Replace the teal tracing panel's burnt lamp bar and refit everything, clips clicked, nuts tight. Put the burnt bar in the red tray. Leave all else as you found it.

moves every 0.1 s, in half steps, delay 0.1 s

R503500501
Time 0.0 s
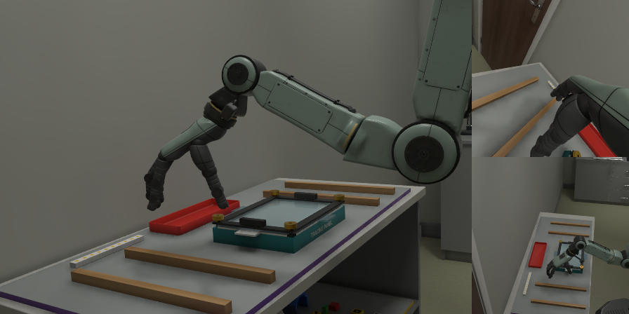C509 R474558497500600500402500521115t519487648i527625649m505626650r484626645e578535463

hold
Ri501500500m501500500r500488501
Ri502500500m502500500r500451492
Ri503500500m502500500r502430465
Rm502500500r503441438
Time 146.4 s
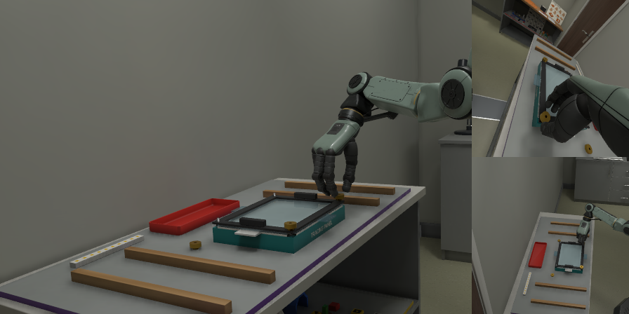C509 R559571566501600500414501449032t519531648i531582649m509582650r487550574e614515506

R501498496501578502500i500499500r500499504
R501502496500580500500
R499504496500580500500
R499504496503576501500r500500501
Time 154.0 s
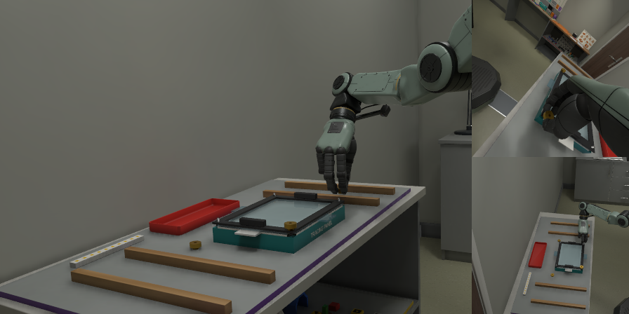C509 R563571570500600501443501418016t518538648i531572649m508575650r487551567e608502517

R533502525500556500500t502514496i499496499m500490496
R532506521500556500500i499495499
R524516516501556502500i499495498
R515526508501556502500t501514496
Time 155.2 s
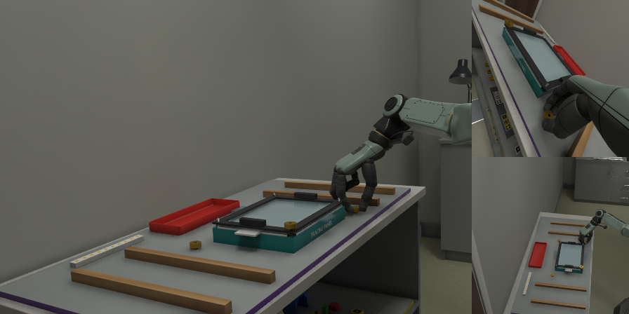C509 R571586577500600500400500504015t519539648i531572649m508574650r487551567e625525496

Rt501509498
hold
Rt500507498i499497499m500495498
Rt500503499i500499500m500499500
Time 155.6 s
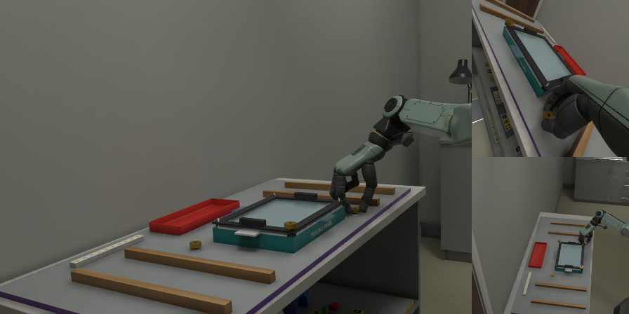C509 R571586577500600501400500504016t520538648i531573649m508573649r487551567e625525496

Rt500500499i500501500m500501500
hold
Rt500499500i500501500m500501500
Ri500501500m500501500
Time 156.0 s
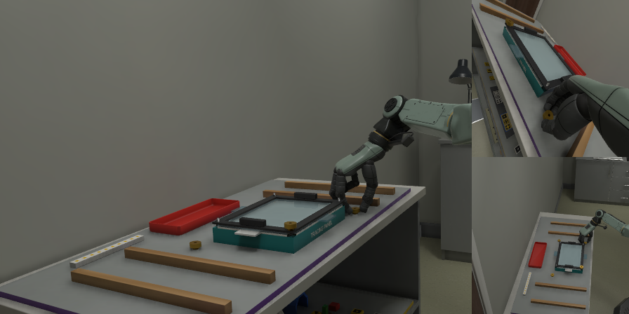C509 R571586577500600501400500504019t520537648i531574649m508575649r487551567e625525496

Rt500497500i500503500m500503500
Rt500494500i500507500m500508500r500499504
Ri500507500r500499506
Rt500496501i500504501m500504500r500499506
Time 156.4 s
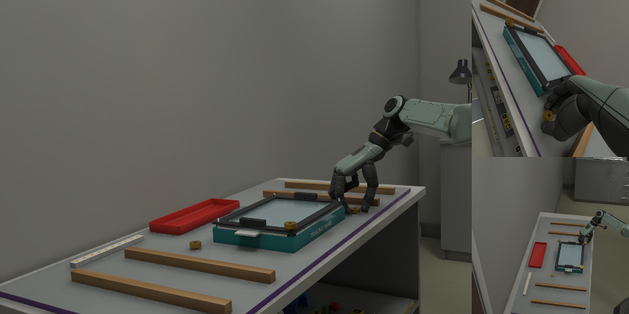C509 R571586577500600501400500504028t519532648i531579649m508580650r487551569e625525496

R499498496i500502501r500499507
R499490496r500499506
R501482497r500499505
R501480497
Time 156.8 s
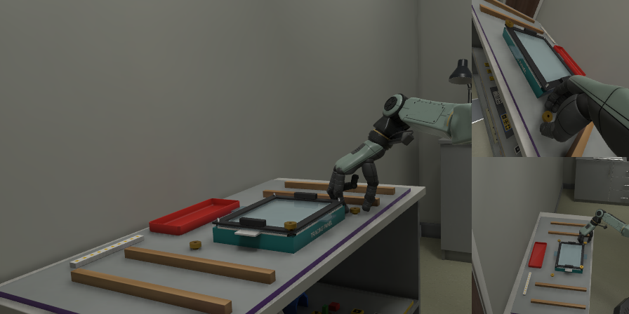C509 R571585577500600501400500504034t519530649i531582650m508583650r487549578e625525496

R499484498
R499492498
R499498498
hold
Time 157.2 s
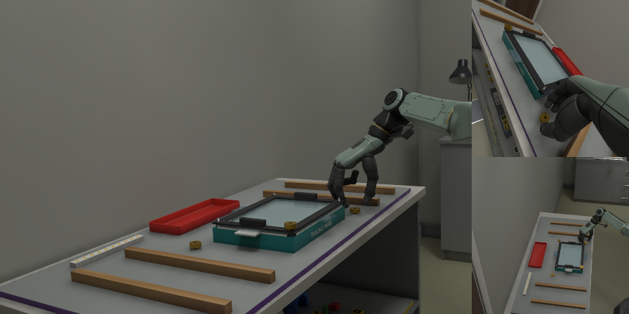C509 R571582577500600501400500504034t519530649i531582650m508583650r487549579e625525496

hold
hold
hold
R499500496
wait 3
R501496497
R501484497e500478513
R499476498e498466513
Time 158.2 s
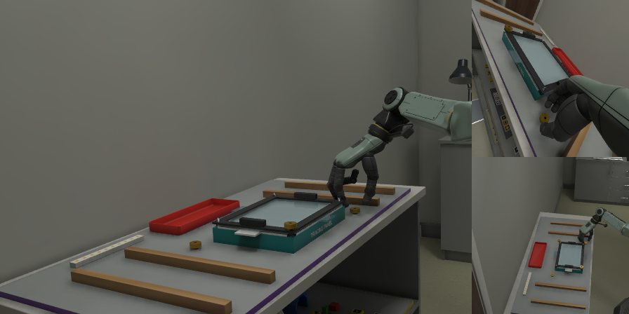C509 R571581577500600501400500504034t519530649i531582650m508583650r487549579e625525496

R499478498e498466513
R499490496e498480513
hold
hold
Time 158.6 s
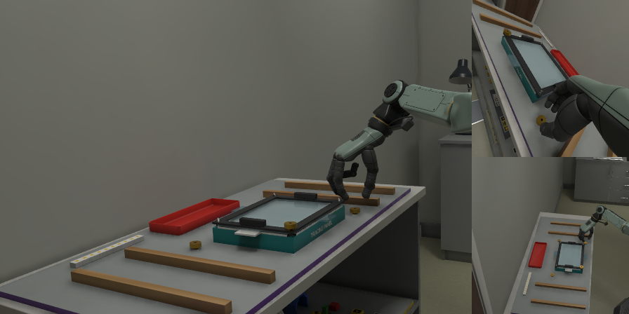C509 R571577577500600501400500504034t519530649i531582650m508583650r487549579e625520496

hold
hold
R501478497500508500500
R498456492498518501500
R480454469498528501500
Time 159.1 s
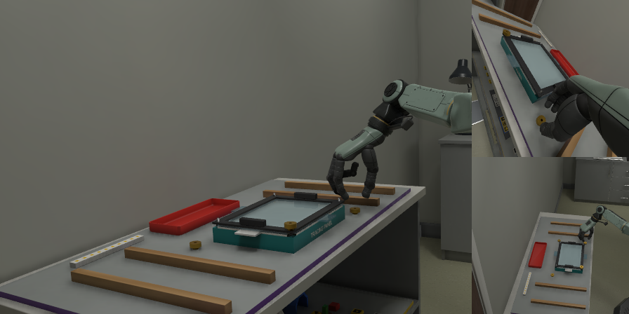C509 R571575577500600501400500506034t519530649i531582650m508583650r487549579e625521495

R459464442499534498500
R447482424499536498500
R440494416500534500500
R439502414500534500500
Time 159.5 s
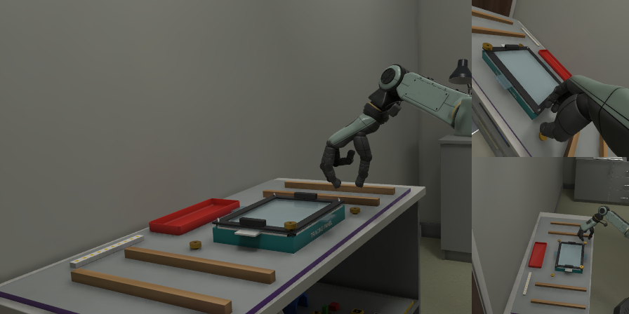C509 R564567566500600500405500530034t519530649i531582650m508583650r487549579e625527482

R440502416500534500500
R440502416500534500500
R439502414500534500500
R438502415500534500500
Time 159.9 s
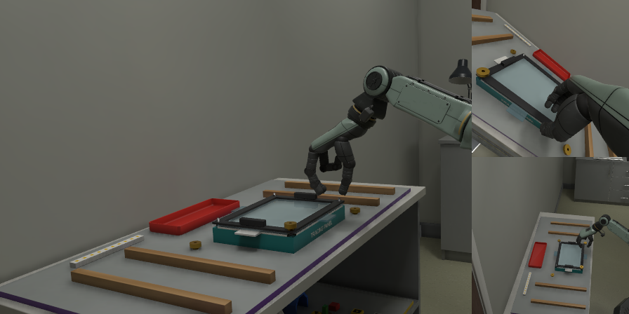C509 R551567548501600500416501554034t519530649i531582650m508583650r487549579e625532466

R438502415501532502500
R439502414501532502500
R442502416498534501500
R440502416498534501500
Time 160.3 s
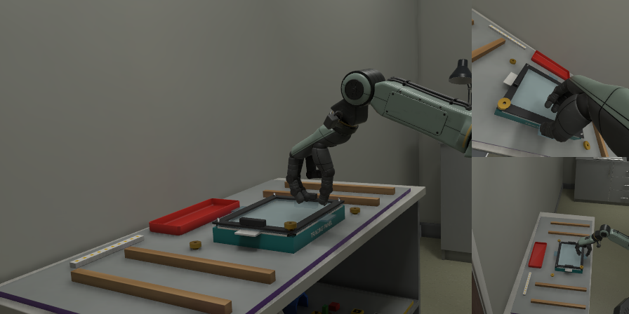C509 R537567530500600500432500574034t519530649i531582650m508583650r487549579e625533457

R442502422500532500500
R455506439500526500500
R470508459498518501500
R487506479498508501500
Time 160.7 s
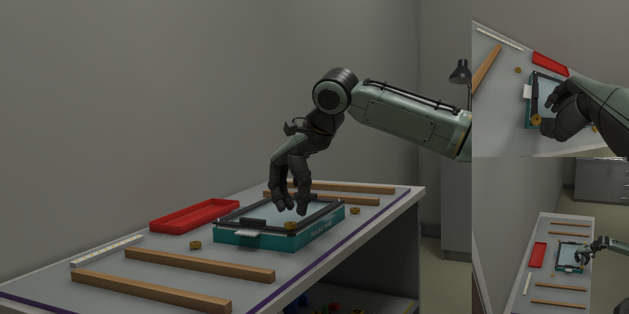C509 R525568514500600501452500588034t519530649i531582650m508583650r487549579e620533454

hold
R499502498500500500500
hold
R499502498
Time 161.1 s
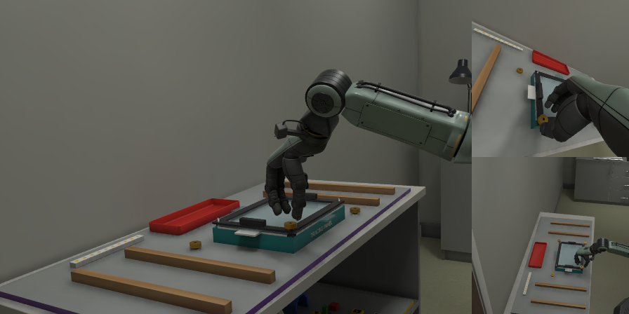C509 R524568511500600500455500590034t519530649i531582650m508583650r487549579e618532454

hold
hold
R501514497t500501500i500499500m500499500
R501526497
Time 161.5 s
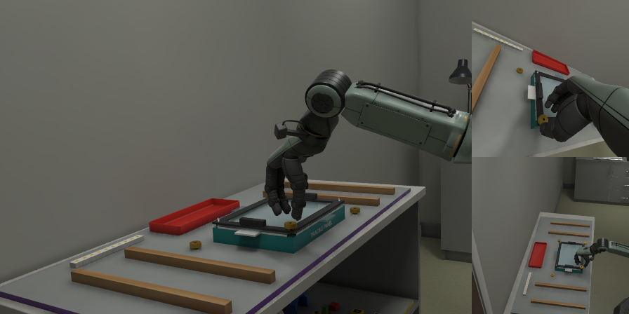C509 R524568511500600500455500589034t519530649i531582650m508583650r487549579e618532454

R501530497t500501500
R499526498
R499516498
hold
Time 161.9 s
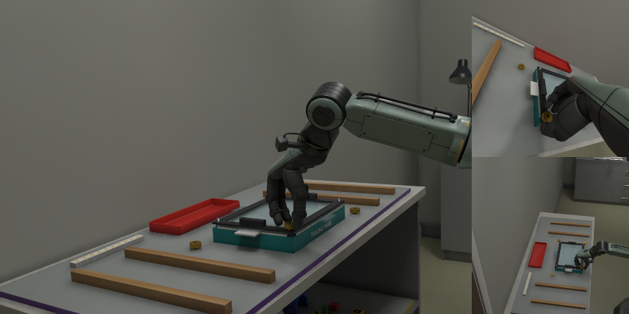C509 R524574511500600500455500589032t519531649i531581650m508582650r487549579e619533453

R501502497
hold
Rt500502500i500498500m500499500
R499500498500498500500t500506500i500495500m500495500
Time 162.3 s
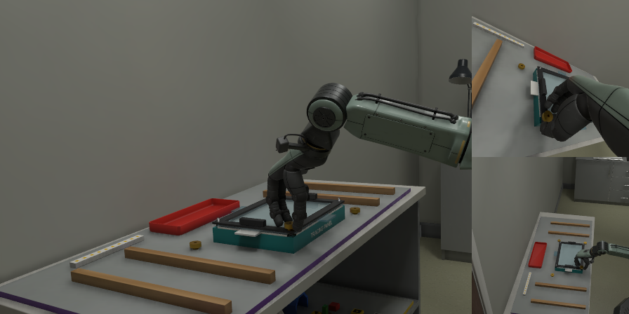C509 R524574511500600500455500589032t519531649i531581650m508582650r487549579e620533453

R499502498500496500500i500495500m500492500
R499502498500496500500t500505500i500494500m500495500
R499502496500494500500t500499500i500494500m500495500
R499500496500490500500t500502499i500499500m499500500
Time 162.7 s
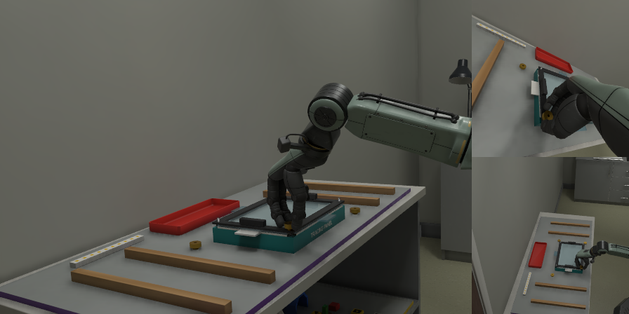C509 R524574511500600500453500588020t520535649i531575650m508575650r487549579e620533453

R499500498500482500500t501508498i499498499m500498499r500500499
R499502498500464500500t501515496i499495498m500495498r500500496
R499502498500448500500t501518495i499493497m500493497
R499500498501442502500t501516495r500500496
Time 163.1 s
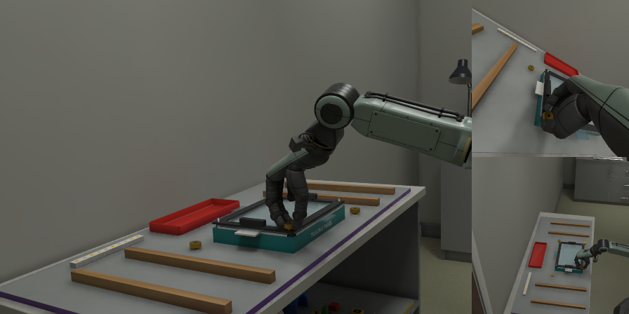C509 R524574511501600500435501576016t520538648i531573650m508574649r487549577e622533453

R500500500501440502500t501517495i499493498m500492497r500500497
R500500500500440500500t500516495r500500497
R498500501498440501500r500501497
R499500498498438501500r500501497
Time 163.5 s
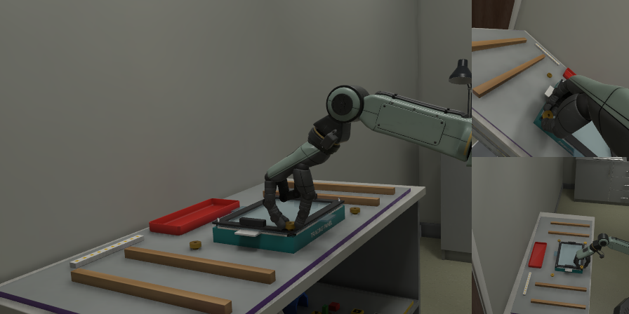C509 R524574511501600500408501540015t521539648i531572649m508573649r487549573e624533455

R499500498500436500500
R500502500500434500500r500501497
R500502500498432501500
R500500500498426501500
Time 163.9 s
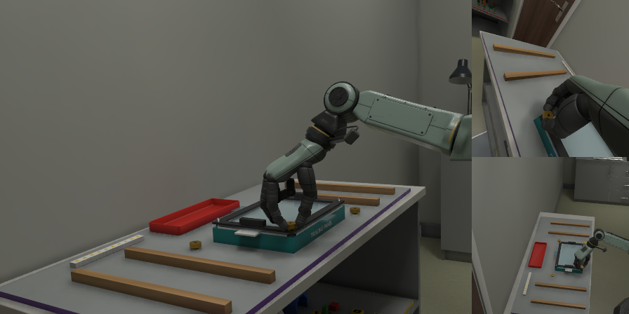C509 R524574511500600500400500491015t520539648i531572649m508573649r487550569e620532461

R500502500499422498500r500501499
R497502499499420498500
R500500500497418499500
R500502500497418499500
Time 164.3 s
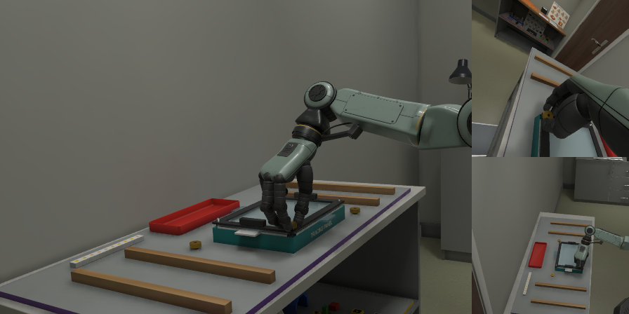C509 R524574511500600500423500437015t520539648i531572650m508573649r487552568e609526473

R497502499499420498500
R499500498501420497500
R499500498501420497500
R499500498499442498500
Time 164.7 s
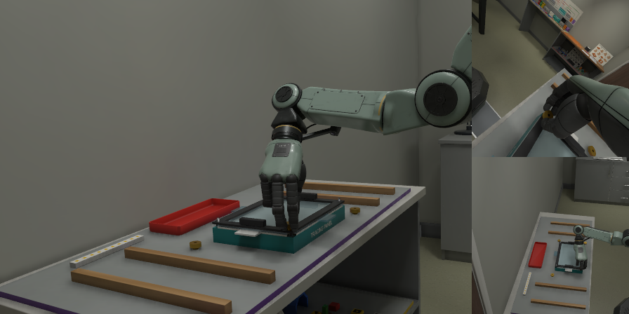C509 R524574512499600500473500404015t521539648i531573650m508573649r487552568e595516484

R499500498
hold
R499500498501500497500
hold
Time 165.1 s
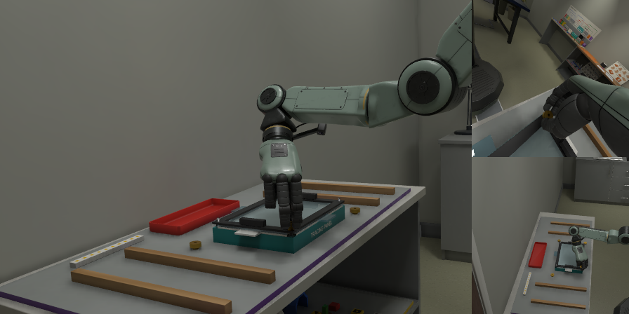C509 R524574512499600499491499400015t521539648i531573650m508574649r487552568e588510487

Rt499514496i499494498m499493497
Rt499506498i499497499m500497499
R501500497500502500500t500499500i499500500m501500500
R499502498500504500500i500501500m500501500
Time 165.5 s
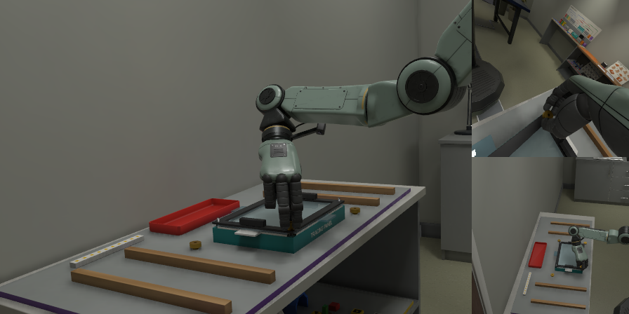C509 R524574512500600500491500400016t521538648i531573650m508574650r487552568e588510487

R499502498500506500500
R501498497500516500500t500499500i500501500m500501500
R501496497500528500500t500498500i500502500m500502500
R501494497502546499500t500494500i500506500m500506500r500499502
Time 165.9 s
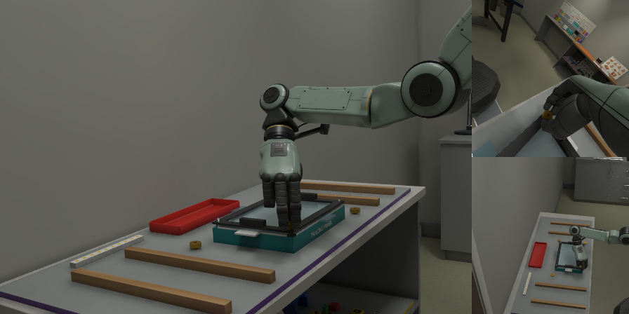C509 R524574512500600499482499402020t521537648i531575650m508576650r487552568e589512487

R501492497502566499500t499495500i499507500r500498506
R503490497500574500500i499505500r500499506
R501488496500576500500i500501500r500499507
R501492496500576500500r500499506
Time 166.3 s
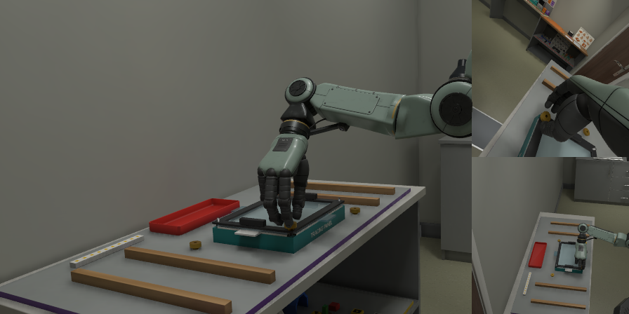C509 R524571512501600500437500422031t520532648i530582650m508581650r487550574e600520481

R501498496501576502500i500499500
R501502496501576502500r500499503
R501502497502578499500
R499502498502576499500
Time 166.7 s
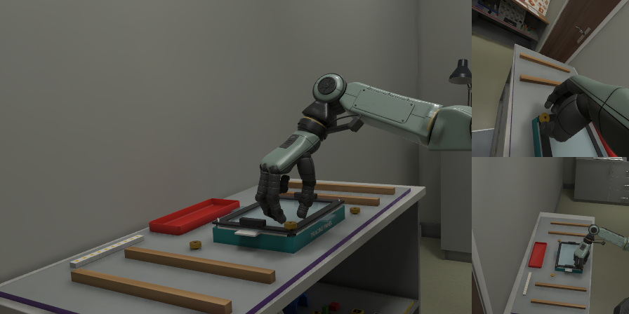C509 R524570511500600499404500470031t520531648i531581650m508581650r487548579e613529469

R499504496502570499500
R499504496502566499500
R499504496503564501500
R499504496503562501500
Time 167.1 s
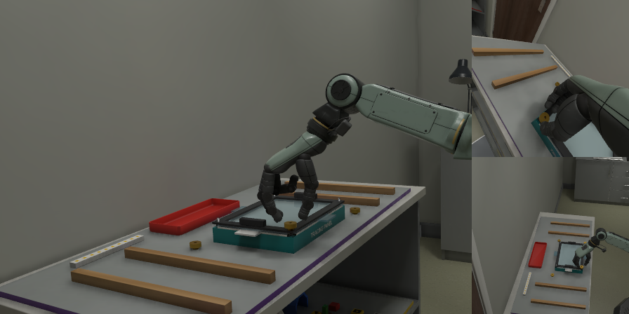C509 R524570511500600499403501524031t520531648i531581650m508581650r487548580e621532459

R499504496502560499500
R497502497501562497500
R499504496501562497500
R499504498502560499500
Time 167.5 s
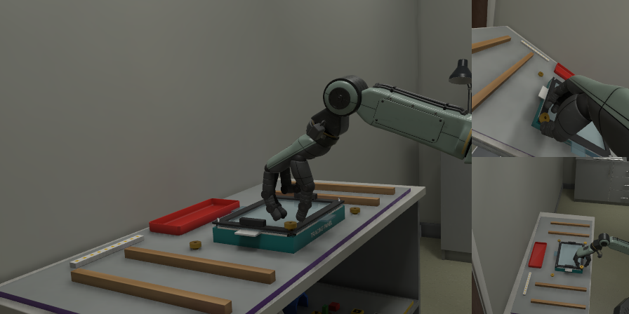C509 R524570511500600499424501566031t520531648i531581650m508581650r487548580e623533454

R499504498502560499500
R497502497501564497500
R497502497501568497500
R497502499501572497500
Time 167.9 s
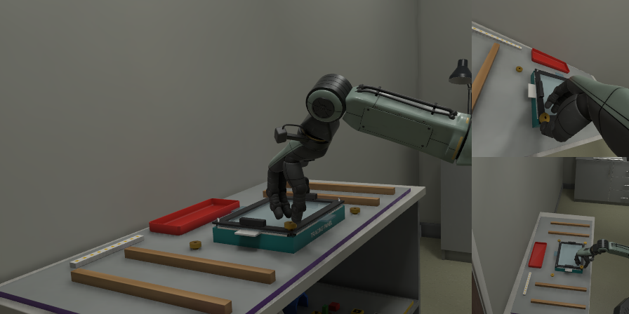C509 R524570511499600499463500593031t520531648i531581650m508581650r487548580e619533453

R497504499499576498500
R497510499499576498500
R499514498499576496500
R499516498499576496500
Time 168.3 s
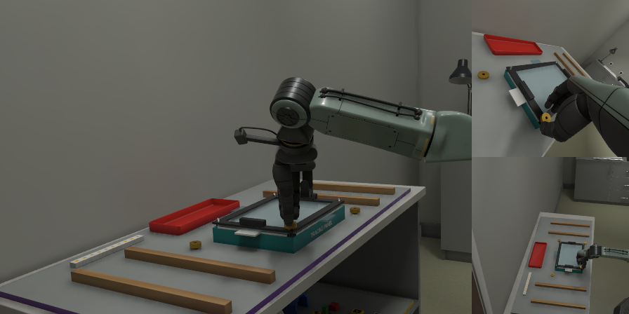C509 R524572511499600500520501598031t520531648i531581650m508581650r487548580e606529455

R497516499499574496500
R499512498499550496500
R501504497499520498500
hold
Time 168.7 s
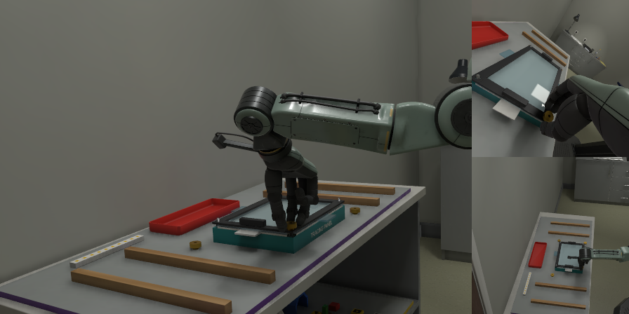C509 R524574511500600500560500580031t520531648i531581650m508581650r487548580e591522459

hold
R497502499499498498500i500499500m500499500
R497504499499496498500t500503500i500495500m500495500
R499502498500494500500t500504500
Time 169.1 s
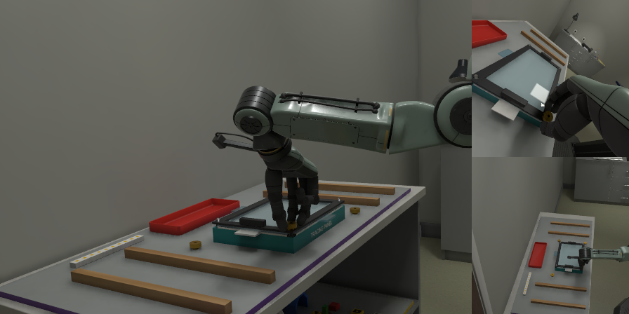C509 R524574511500600500560500580030t520531648i531581650m508581650r487548580e591521459

R501502497500494500500i500495500m500495500
R499502498500490500500t499503500i500495500m500495500
R499502498500480500500t499503500
R499502496500456500500t500503500m500499500
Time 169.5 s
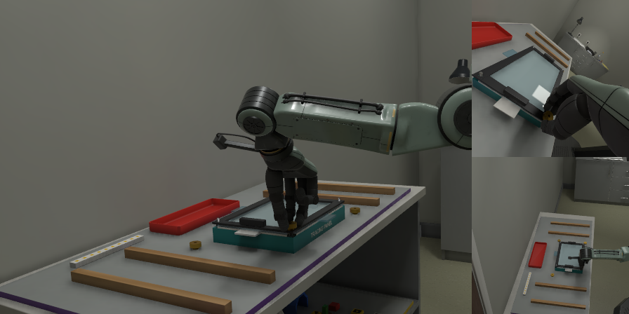C509 R524574511500600499554500584020t520535648i531574650m508575650r487548580e592522459

R499502496501434502500t500504499i500498499m500497499r500500499
R501502497501424502500t501511497i499495498m500494497r500500497
R503502497501422502500t501516495i499492497m500491496r500500496
R501502497501424502500r500500496
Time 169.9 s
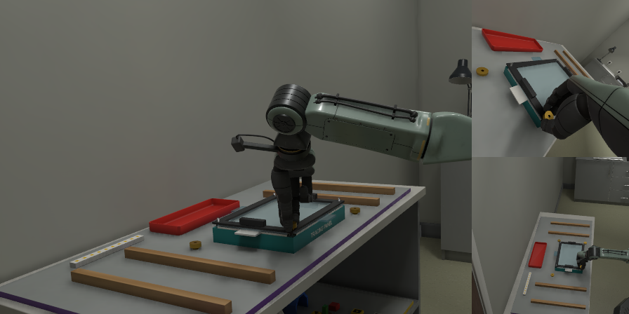C509 R523574511501600499507501600017t521537648i531572650m508574650r487548578e604528455

R501502497501424502500t499516496i499492498m499491497r500500496
R502502499501428502500r500500497
R502502499501432502500t499515495r500500497
R502502499501436502500t499516495m500491496r500501497
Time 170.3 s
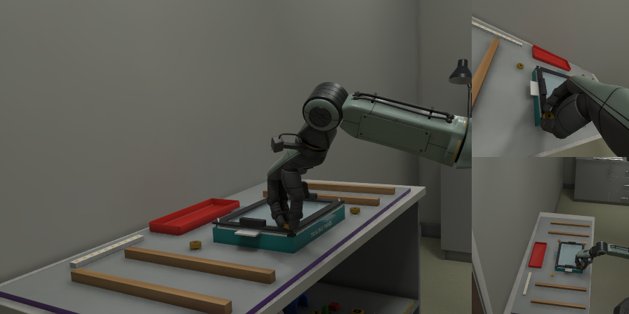C509 R524574511501600499453501588015t521537648i531570649m507573650r487548573e618532453

R502502499501438502500
R503502501501440502500t498516495r500501497
R503502501501440502500
R503502501498440501500
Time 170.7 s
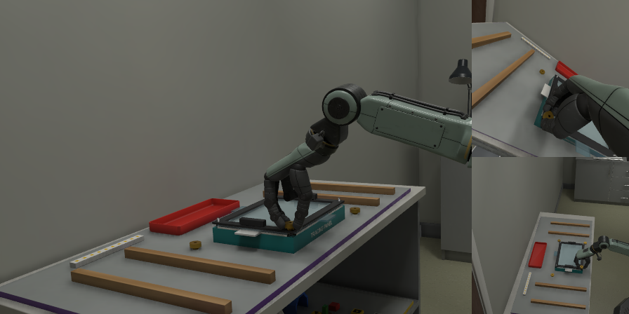C509 R524574511501600500418500557015t522538648i531570650m508573650r487549570e624533454

R501502502498440501500i498494498r500502498
R501502502498438501500
R501502502500438500500
R501502502500434500500
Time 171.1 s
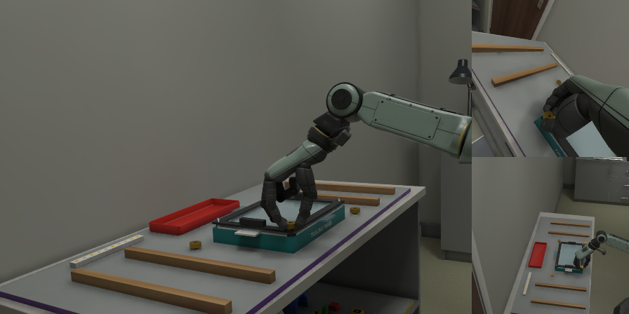C509 R524574511500600500401500514015t522538648i531571650m508573650r487551567e622533458

R501502504498430501500
R499502504498428501500
R499502504498424501500
R499502503499422498500t497515495
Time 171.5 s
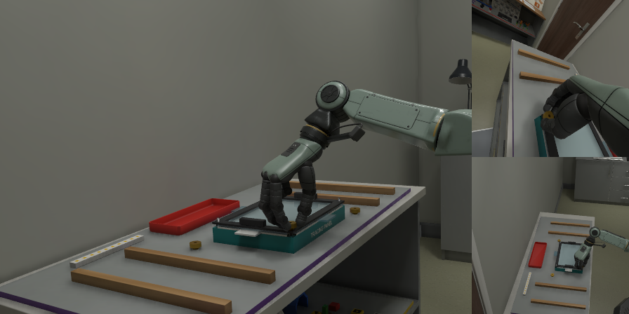C509 R524574511500600500408500461015t522538648i531571650m508573650r487552567e615530467

R497502503499422498500
R497502503497422499500
R497502503498422501500
R497502503500422500500
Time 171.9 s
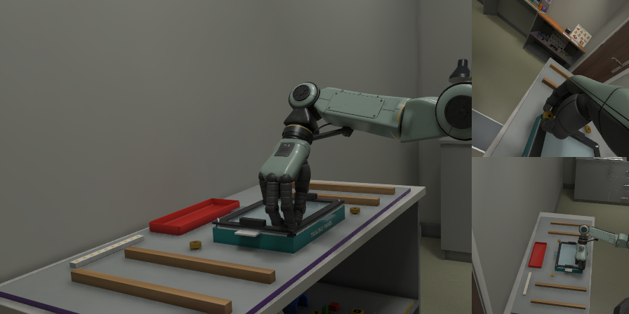C509 R525574511500600500446500416015t522538648i531571650m508573650r487552567e602522479

R496502501499422498500t496515496
R496500501499442498500
R496500501499474498500
hold
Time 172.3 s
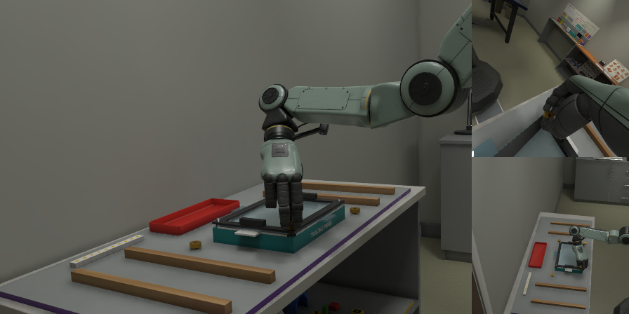C509 R525574512500600499490499400015t521538648i531572650m508574650r487552567e589511487

hold
R499502498500500500500
hold
hold
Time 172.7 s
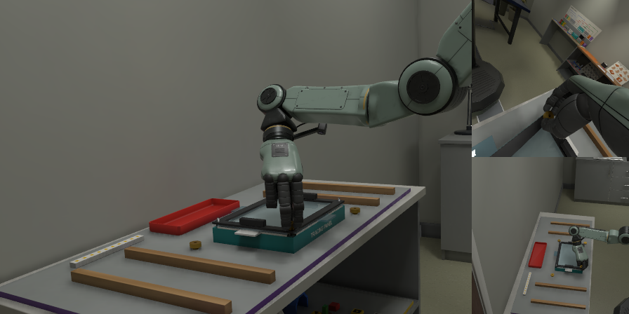C509 R525574512500600499492499400015t520538648i531571650m508574650r487552567e588510487

hold
hold
R499502498
Rt496515495i499494498
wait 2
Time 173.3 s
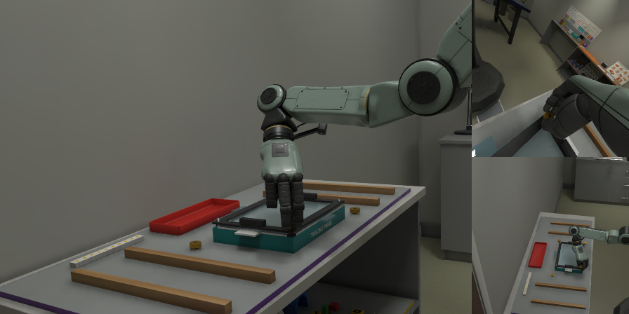C509 R525574512500600499491499400015t520538648i531571650m508574650r487552567e588511487

R496502499t499510497i499497499m500493498
R494502500500502500500t500502500i500499500m500498500
R494502500502504499500t501500500i500501500m500500499
R496500499502508499500t500499500m500500499
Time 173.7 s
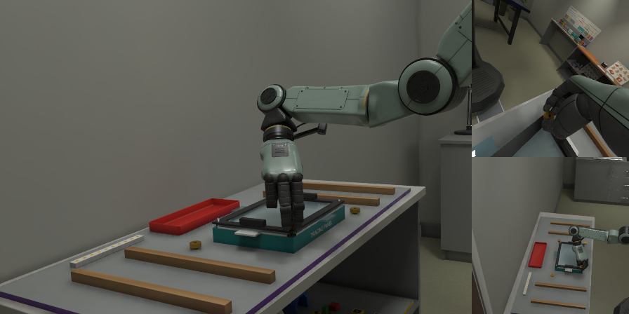C509 R525574512500600499491499400016t519538648i531571650m508575651r487552567e588510487

R496500499500520500500t500499500i499500500m500500499
R497496499500536500500t499499500i499501500m500501500
R499492498500554500500t500496500i499502499m500504500
R499488498500570500500t500494500i499507499m500506500r500498504
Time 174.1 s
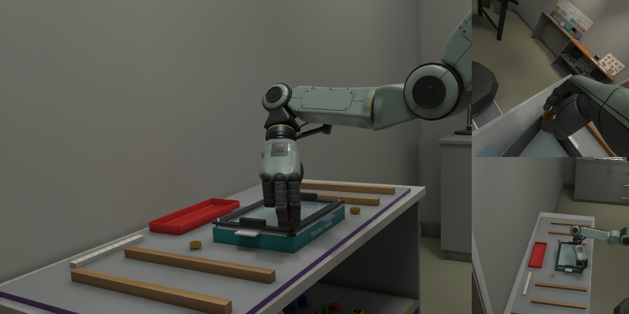C509 R524574512501600500476500403020t520536649i531574650m508576650r487552567e592514486

R501488497500576500500i500508499m500504500r500499506
R501488496500576500500t500498500i500506500r500499506
R501494496500576500500i500501501r500499507
R501500496500576500500r500499506
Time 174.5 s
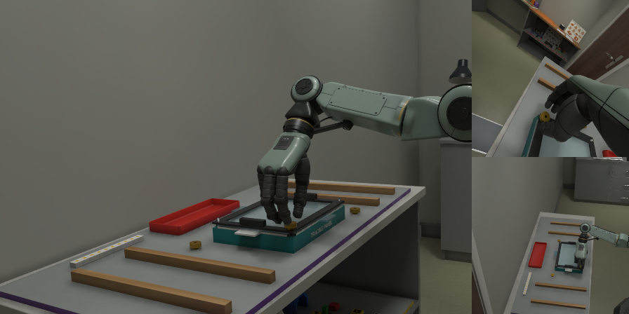C509 R524570512501600500428500430032t519531649i531582649m508581650r487550573e604523477

R501504496503576501500r500499505
R501504496503576501500
R501502496500574500500
R499502496500570500500
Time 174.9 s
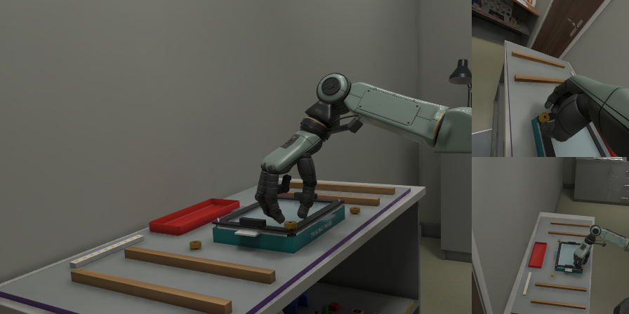C509 R524570511500600499402500482031t519531649i530581650m508581650r487549579e616530465

R499504496502566499500
R499504496502564499500
R499504496502562499500
R499504496502560499500
